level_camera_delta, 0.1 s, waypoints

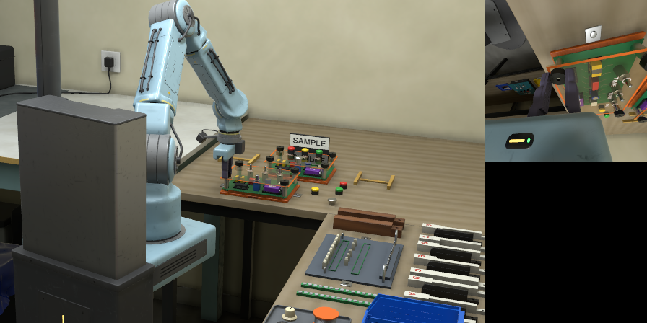R -15 712 2199, 0 100 0, 30 0 95, 22. Base. Camera 775, 1 30 96, 100 -4 0

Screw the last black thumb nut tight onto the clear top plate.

R500499500500500500510 B500500500
